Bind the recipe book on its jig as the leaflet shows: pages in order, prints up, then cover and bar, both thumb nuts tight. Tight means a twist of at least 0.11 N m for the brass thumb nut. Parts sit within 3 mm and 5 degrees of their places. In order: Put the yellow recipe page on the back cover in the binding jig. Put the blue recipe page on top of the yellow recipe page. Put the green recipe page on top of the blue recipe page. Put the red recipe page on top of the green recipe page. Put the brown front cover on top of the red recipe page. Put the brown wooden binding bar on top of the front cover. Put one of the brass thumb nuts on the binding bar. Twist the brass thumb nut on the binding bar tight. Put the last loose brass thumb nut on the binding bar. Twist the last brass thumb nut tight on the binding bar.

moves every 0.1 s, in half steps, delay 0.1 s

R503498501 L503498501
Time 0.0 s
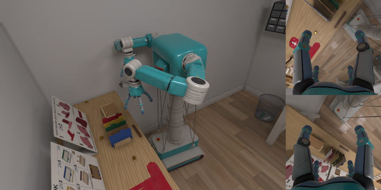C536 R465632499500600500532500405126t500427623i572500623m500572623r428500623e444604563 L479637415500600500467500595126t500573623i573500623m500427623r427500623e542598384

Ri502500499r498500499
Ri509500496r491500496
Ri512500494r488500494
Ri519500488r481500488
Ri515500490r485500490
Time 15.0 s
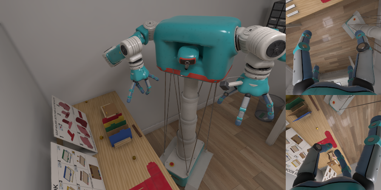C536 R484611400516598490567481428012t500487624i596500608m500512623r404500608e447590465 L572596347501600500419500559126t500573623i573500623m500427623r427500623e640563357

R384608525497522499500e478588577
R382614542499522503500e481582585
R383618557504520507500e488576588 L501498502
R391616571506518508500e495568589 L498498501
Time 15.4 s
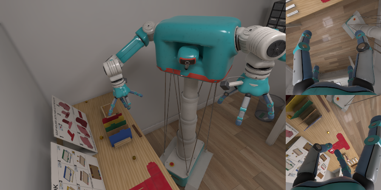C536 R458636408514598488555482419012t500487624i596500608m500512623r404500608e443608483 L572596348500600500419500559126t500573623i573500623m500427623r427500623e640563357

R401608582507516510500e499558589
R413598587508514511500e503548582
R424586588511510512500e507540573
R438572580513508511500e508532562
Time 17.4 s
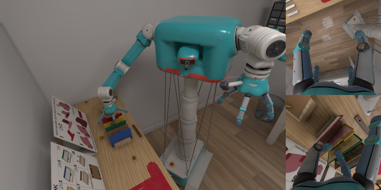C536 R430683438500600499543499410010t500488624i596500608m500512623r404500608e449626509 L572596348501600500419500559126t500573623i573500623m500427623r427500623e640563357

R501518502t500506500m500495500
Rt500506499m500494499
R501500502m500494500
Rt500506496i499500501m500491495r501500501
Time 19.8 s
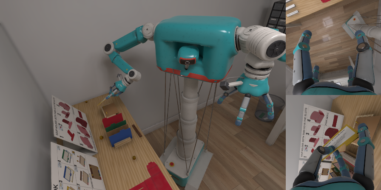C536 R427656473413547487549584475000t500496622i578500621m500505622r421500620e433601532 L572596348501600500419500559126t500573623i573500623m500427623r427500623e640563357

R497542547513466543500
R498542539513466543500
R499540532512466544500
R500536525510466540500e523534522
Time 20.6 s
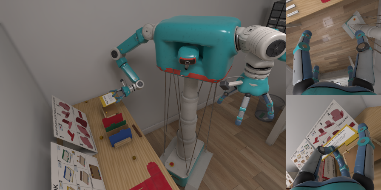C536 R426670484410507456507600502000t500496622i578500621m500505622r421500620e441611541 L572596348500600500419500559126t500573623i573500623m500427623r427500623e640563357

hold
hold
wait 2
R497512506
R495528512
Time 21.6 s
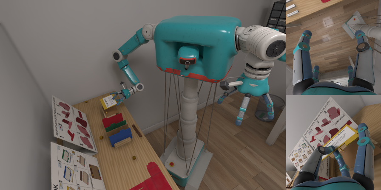C536 R424680487411507456507600502000t500496622i578500621m500505622r421500620e445617541 L572596348500600500419500559126t500573623i573500623m500427623r427500623e640563357

R491548518
R493544517501500497500
R497532511
R498520508
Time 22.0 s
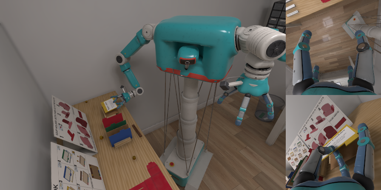C536 R422690491411508456508600502000t500496622i578500621m500505622r421500620e449622540 L572596348500600500419500559126t500573623i573500623m500427623r427500623e640563357

R499512503
R501508502
R500504500
R500502500
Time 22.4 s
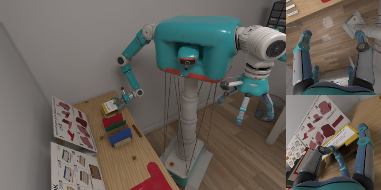C536 R422693491411508456508600503000t500496622i578500621m500505622r421500620e450624540 L572596348500600500419500559126t500573623i573500623m500427623r427500623e640563357

hold
hold
R501498502
hold
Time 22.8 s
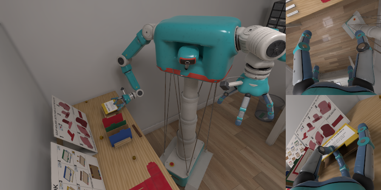C536 R422694491411508456508600503000t500496622i578500621m500505622r421500620e451624540 L572596348500600500419500559126t500573623i573500623m500427623r427500623e640563357

hold
R500498500
R497498499
R498498501t500524480m500466466
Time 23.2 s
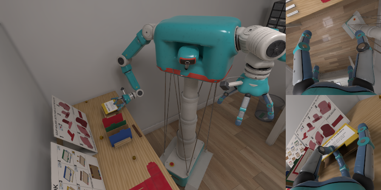C536 R422694491411508456508600503000t500496622i578500621m500505622r421500620e451624539 L572596348500600500419500559126t500573623i573500623m500427623r427500623e640563357

hold
R502498504
R505498504
hold
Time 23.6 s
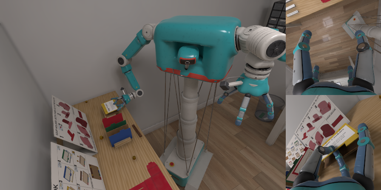C536 R422694492411508456508600503000t500496622i578500621m500505622r421500620e451624540 L572596348501600500419500559126t500573623i573500623m500427623r427500623e640563357

R504500500
R503500496
hold
R499498498
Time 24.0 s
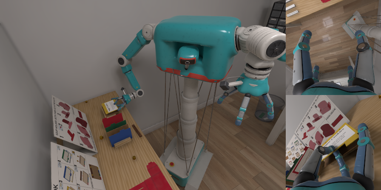C536 R422694491411508456508600503000t500496622i578500621m500505622r421500620e451624539 L572596348500600500419500559126t500573623i573500623m500427623r427500623e640563357

R497498499
R498500501
R499502503
hold
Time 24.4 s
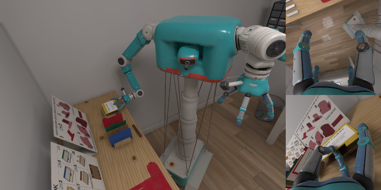C536 R422694491411508456508600502000t500496622i578500621m500505622r421500620e451625539 L572596348500600500419500559126t500573623i573500623m500427623r427500623e640563357

hold
hold
R501490502e493494495
R501482502
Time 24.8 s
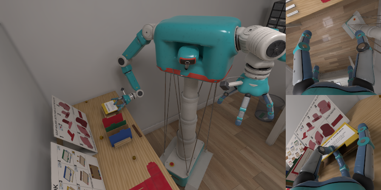C536 R422695491411508456508600503000t500496622i578500621m500505622r421500620e451624539 L572596348500600500419500559126t500573623i573500623m500427623r427500623e640563357

R499474498
R501466497
R503450496499500498500
R505440493501500497500
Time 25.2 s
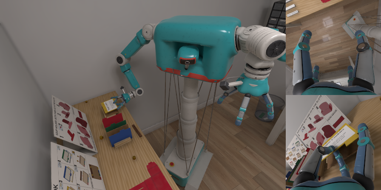C536 R422689491411509456509600503000t500496622i578500621m500505622r421500620e447619541 L572596348501600500419500559126t500573623i573500623m500427623r427500623e640563357

R506434490500500496500
R506434490500500496500
R504438491
R503448494501498497500
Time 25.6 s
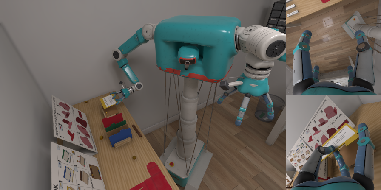C536 R423675489411512456512599503000t500496622i578500621m500505622r421500620e442610544 L572596348501600500419500559126t500573623i573500623m500427623r427500623e640563357

R503470496
hold
R500498500
hold
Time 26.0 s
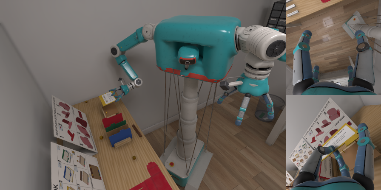C536 R424670488411513456513599504000t500496622i578500621m500505622r421500620e441607545 L572596348501600500419500559126t500573623i573500623m500427623r427500623e640563357

hold
hold
R499512503
R498528505e505520488
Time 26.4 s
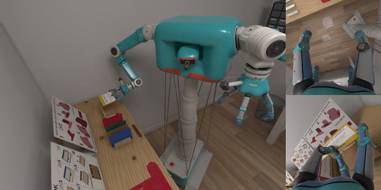C536 R424671488411513455513599504000t500496622i578500621m500505622r421500620e441608545 L572596348500600500419500559126t500573623i573500623m500427623r427500623e640563357

R498542508
R498548508
R498552510502500499500t500524481m500466465
R498552510
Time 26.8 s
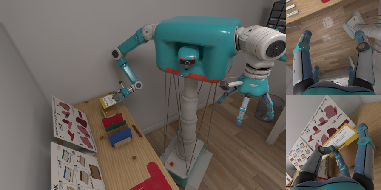C536 R423680489411513455513599504000t500496622i578500621m500505622r421500620e444614543 L572596348501600500419500559126t500573623i573500623m500427623r427500623e640564357

R497548511
R498542508
R498530505
R502518504
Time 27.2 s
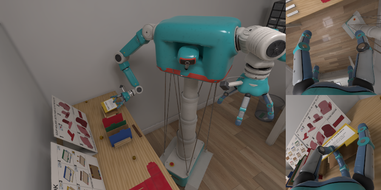C536 R422691491411513455513599504000t500496622i578500621m500505622r421500620e448620541 L572596348500600500419500559126t500573623i573500623m500427623r427500623e640564357

R501510502502500499500
R501506502
R500504500
R501504502
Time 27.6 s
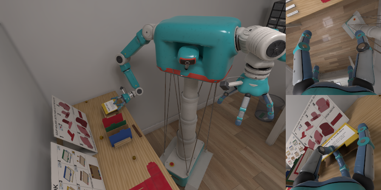C536 R422693491412514456513599505000t500496622i578500621m500505622r421500620e448621540 L572596348500600500419500559126t500573623i573500623m500427623r427500623e640564357

hold
hold
hold
R498498501
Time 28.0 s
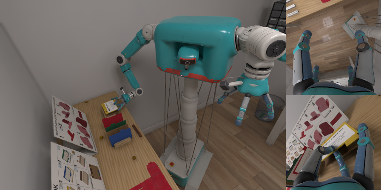C536 R422694491412514456513599505000t500496622i578500621m500505622r421500620e449622540 L572596348500600500419500559126t500573623i573500623m500427623r427500623e640564357

R497498499
R498498501
hold
R502498504
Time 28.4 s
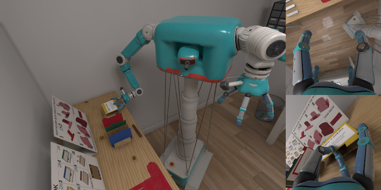C536 R422694491412514456513599505000t500496622i578500621m500505622r421500620e449622540 L572596348500600500419500559126t500573623i573500623m500427623r427500623e640564357

hold
R504500503
R505500502
R504498498
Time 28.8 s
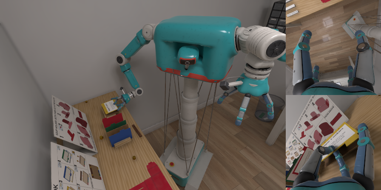C536 R422694492412514456513599505000t500496622i578500621m500505622r421500620e449622540 L572596348501600500419500559126t500573623i573500623m500427623r427500623e640564357

hold
R501498497
R499500498
R498500501
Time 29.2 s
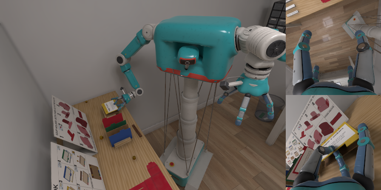C536 R422694491411514456513599505000t500496622i578500621m500505622r421500620e449622540 L572596348500600500419500559126t500573623i573500623m500427623r427500623e640564357

R499502503
hold
hold
Rm500465464
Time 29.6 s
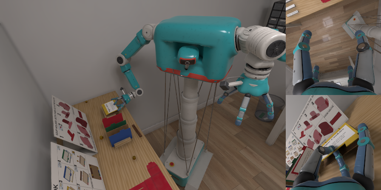C536 R422695491412514456513599505000t500496622i578500621m500505622r421500620e449622540 L572596348501600500419500559126t500573623i573500623m500427623r427500623e640564357

hold
hold
R498496501503500494500
R498494501505500488500
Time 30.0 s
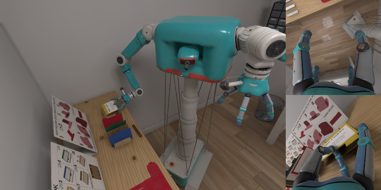C536 R422695491412515456514599505000t500496622i578500621m500505622r421500620e449622540 L572596348501600500419500559126t500573623i573500623m500427623r427500623e640564357

R497492499508500485500
R497494499509500482500
R497494499509498484500e479470500
R497494499506498486500t500518487i499500500m500471475
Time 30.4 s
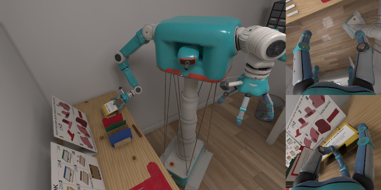C536 R421694491414528457526596511000t500496622i578500621m500505622r421500620e444616542 L572596348500600500419500559126t500573623i573500623m500427623r427500623e640563357

R500496500504500491500t500507496m500489493r501500500
Rt500499500i501500500m500501500r499500500
Rt500498500i500500501m500502500r499500500
Rt500497499i500500501m500502499r501500500
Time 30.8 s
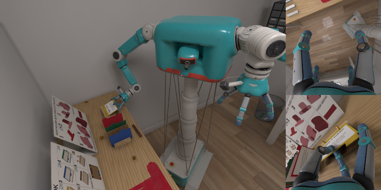C536 R421694491416534457531594513000t500495623i579500620m500507623r420500620e443614542 L572596348501600500419500559126t500573623i573500623m500427623r427500623e640563357

Ri499500500m500502499r501500500
Rt500498500i497500501
Ri496500501
Ri499500500
